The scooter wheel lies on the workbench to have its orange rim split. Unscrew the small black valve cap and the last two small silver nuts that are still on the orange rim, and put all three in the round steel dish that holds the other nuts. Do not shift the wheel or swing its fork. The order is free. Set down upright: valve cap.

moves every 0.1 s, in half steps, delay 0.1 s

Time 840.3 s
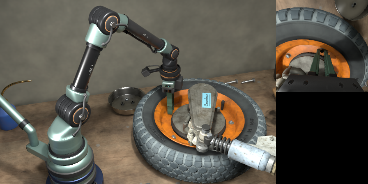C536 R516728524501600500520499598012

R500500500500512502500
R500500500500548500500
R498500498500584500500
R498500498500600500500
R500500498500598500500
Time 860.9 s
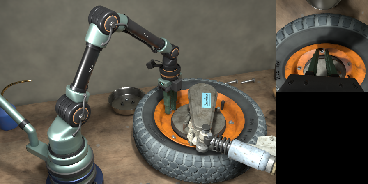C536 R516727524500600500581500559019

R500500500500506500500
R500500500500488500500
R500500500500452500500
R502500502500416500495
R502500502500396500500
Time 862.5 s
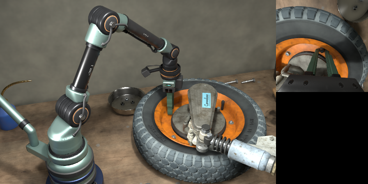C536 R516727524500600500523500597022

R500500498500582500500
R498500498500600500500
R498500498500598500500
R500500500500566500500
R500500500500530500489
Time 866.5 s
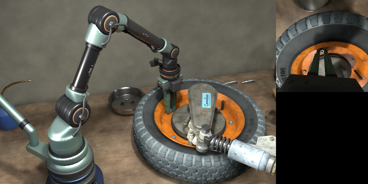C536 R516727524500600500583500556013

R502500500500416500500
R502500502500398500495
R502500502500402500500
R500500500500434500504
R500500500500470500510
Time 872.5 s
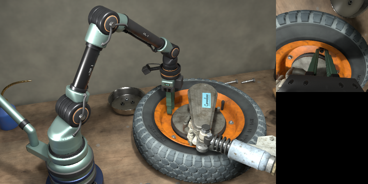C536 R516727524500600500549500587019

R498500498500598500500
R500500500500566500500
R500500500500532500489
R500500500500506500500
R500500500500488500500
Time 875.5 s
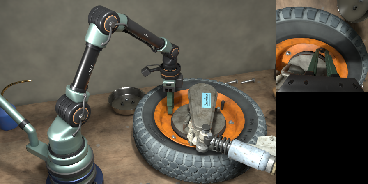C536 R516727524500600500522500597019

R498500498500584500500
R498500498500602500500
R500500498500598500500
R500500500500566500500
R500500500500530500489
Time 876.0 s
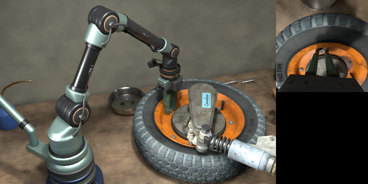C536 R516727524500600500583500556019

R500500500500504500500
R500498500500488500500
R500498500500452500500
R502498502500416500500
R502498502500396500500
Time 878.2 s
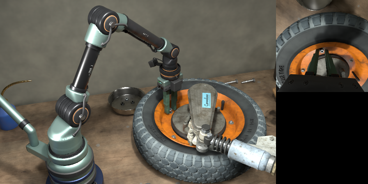C536 R516726524500600500584500554013

R500500500500488500500
R500500500500452500500
R502500502500416500495
R502500502500400500500
R500500502500402500504
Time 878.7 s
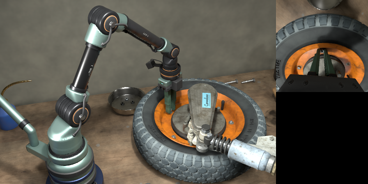C536 R516726524500600500556500583012

R500500502500434500500
R500500500500468500510
R500500500500494500507
R500500500500512500500
R500500500500548500500
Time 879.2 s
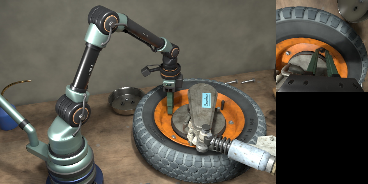C536 R516726524500600500520500598019

R498500498500584502500
R498500498500602502500
R500500498500598500500
R500500500500566500500
R500500500500530500489
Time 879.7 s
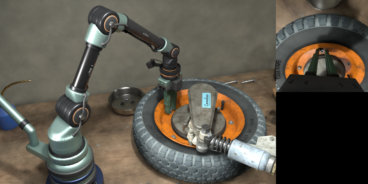C536 R516726524500600500581500559019

R500500500500506500500
R500500500500488500500
R500498500500452500500
R502498502500416500500
R502498502500400500495
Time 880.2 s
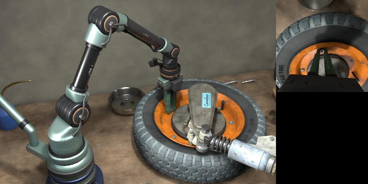C536 R516726524500600500570500571013

R500498502500402500500
R500500502500434500504
R500500500500470500510
R500500500500494500507
R500500500500512500500
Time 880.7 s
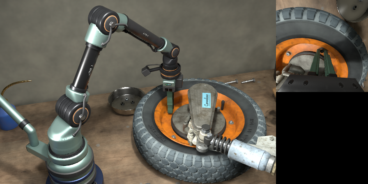C536 R516726524500600500519500598018

R498500500500548500500
R498500498500584500500
R498500498500602500500
R500500498500598500500
R500500500500566500500
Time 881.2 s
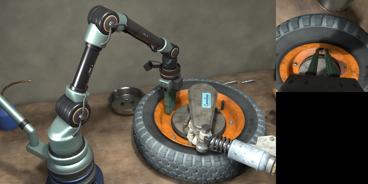C536 R516726524500600500572500570019

R500500500500530500489
R500500500500504500500
R500500500500488500500
R500500500500452500500
R502498500500416500500
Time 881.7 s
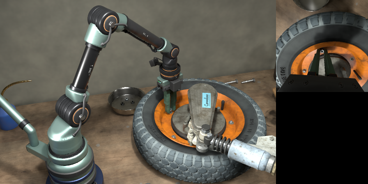C536 R516726524500600500580500559013

R502498502500400500495
R500498502500402500500
R500498500500434500504
R500498500500470500500
R500498500
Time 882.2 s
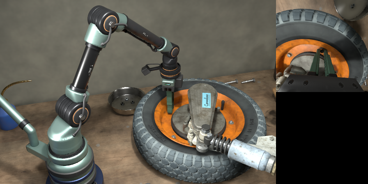C536 R516726524500600500520500598012

R500498500500498500500
hold
R500500500
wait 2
R500478500
R496454501500498500500
R479432512500490500500
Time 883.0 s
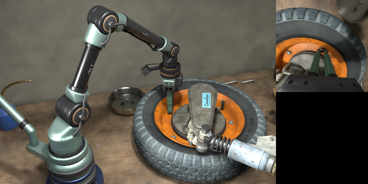C536 R516724524500600500518500598012

R456424526500480500500
R429444543500462500500
R406472555498446502500
R394490563498434502500
R394498563500428500500
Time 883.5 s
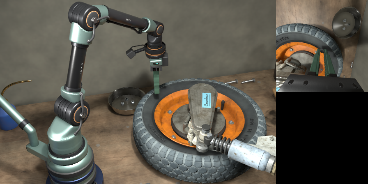C536 R499709534500600500486500599012

R394510563500424500500
R398524562500424500500
R414552553500428500500
R438578539500438500500
R465588522500452500500
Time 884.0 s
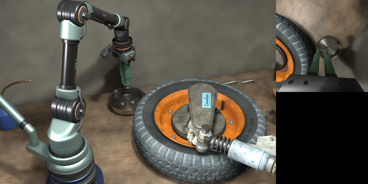C536 R476714548500600500432500573012

R486582510500464500500
R497566504502478500500
R500548500502490500500
R500526500
R500508500500500500500
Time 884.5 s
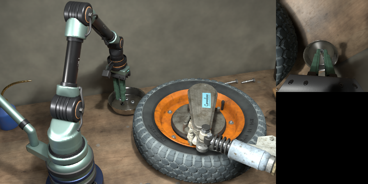C536 R471733551500600500414500551012

hold
hold
R504518501
R506536501
R506538501
R504532501
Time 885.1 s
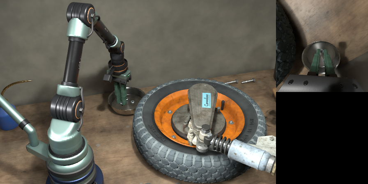C536 R472739551500600500414500551012

R502522500
R500514500
R500506500
hold
hold
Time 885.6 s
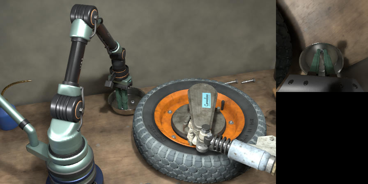C536 R472743551500600500414500551012

R500500500500500500510
R500498500500500500507
R500496500
R500492500
R500476500
R500452500
R500420500500502500500
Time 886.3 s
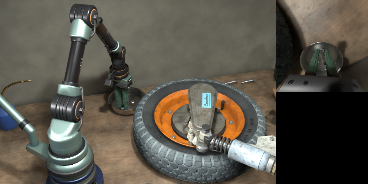C536 R472739551500600500414500551019

R503398496500504500500
R512388482500508500500
R525392464500512500500
R547420436498514500500
R565452415498516502500
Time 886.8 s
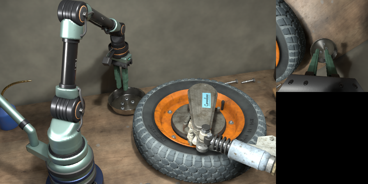C536 R475715548500600501417500556019

R574480400498518502500
R575494398500518500500
R577500397500518500500
R577502397500518500500
R579502395500518502500
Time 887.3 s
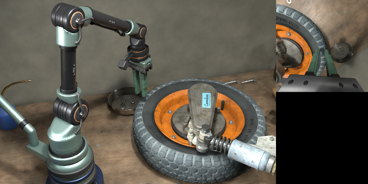C536 R495709521500600500428500569019

R579504397500516502500
R574514402500514500500
R566526413500512500500
R550540432500510500500
R533550455500506500500
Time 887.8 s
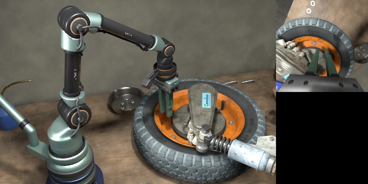C536 R512711498500600500436500577019

R519550477500504500500
R508540489
R503522496
hold
hold
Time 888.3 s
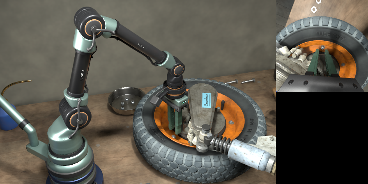C536 R517722491500600500439500579019

hold
R496512501
R493522503500504500500
R496526501500516500500
R500522500500526500500
R500518500500534500500
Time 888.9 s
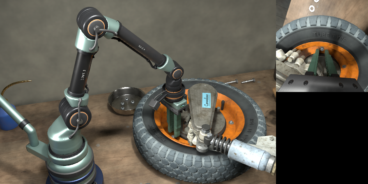C536 R516726492500600500445500584019

R500512500500538500500
R500508498500540500500
R500504498500536500489
hold
R500500500500494500500
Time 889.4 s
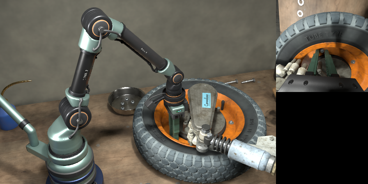C536 R516728492500600500475500597014

R500500500500454500500
R500500502500416500500
R498500502500396500500
R498500502500396500492
R498500500500432500500
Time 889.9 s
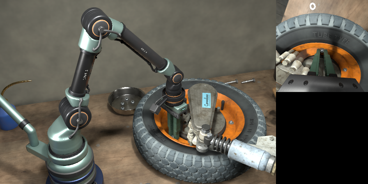C536 R516728492500600500424500565012

R498500500500472500504
hold
hold
hold
hold
R500500500500504502510
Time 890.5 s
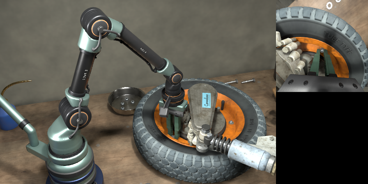C536 R516728492501600500412500548012

R500500500500514502507
R502500500500550500500
R500500498500584500500
R500500498500600500500
R502500498500598500500
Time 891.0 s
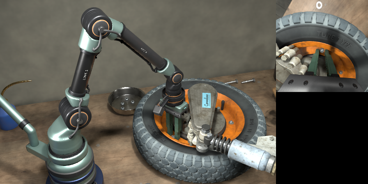C536 R516728492500600500433500574019

R502500498500566500500
R500500500500530500489
R500500500500506500500
R500500500500488500500
R500500500500452500500
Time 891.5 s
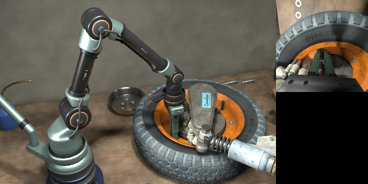C536 R516728492500600500475500597013

R500498502500416500495
R498498502500400500500
R498500502500402500504
R498500500500434500500
R500500500500470500510
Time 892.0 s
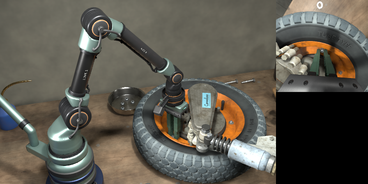C536 R516728492500600500416500554012

R500500500500494500507
R500498500500512500500
R500500500500548500500
R500500498500584500500
R502500498500600500500
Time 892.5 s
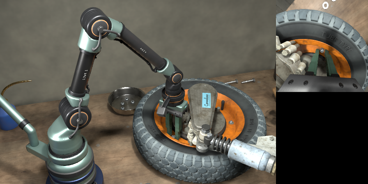C536 R516728492500600500426500568019

R502500498500596500500
R500500500500566500500
R500500500500530500489
R500500500500506500500
R500500500500488500500
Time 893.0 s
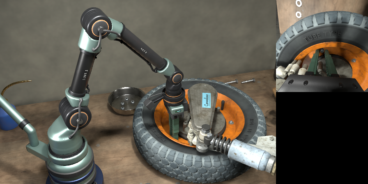C536 R516728492500600500476500597019

R500500500500452500500
R500500502500416500500
R498500502500398500500
R498500502500402500495
R498500500500434500500
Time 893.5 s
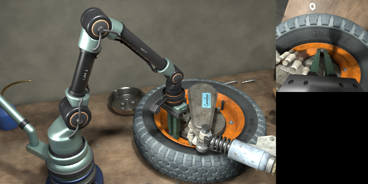C536 R516728492500600500425500566012

R500500500500470500510
R500500500500496502507
R500500500500512502500
R500500500500548500500
R500500498500584500500
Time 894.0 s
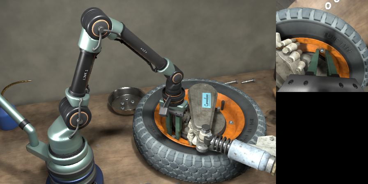C536 R516728492500600500416500555019

R502500498500602500500
R502500498500598500500
R500500500500566500500
R500500500500530500489
R500500500500504500500
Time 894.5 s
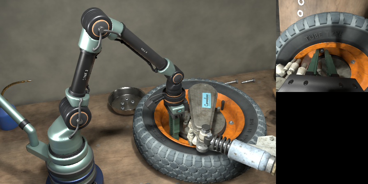C536 R516728492500600500475500597019

R500500500500488500500
R500500500500452500500
R500500502500416500500
R498500502500400500495
R498500502500402500500
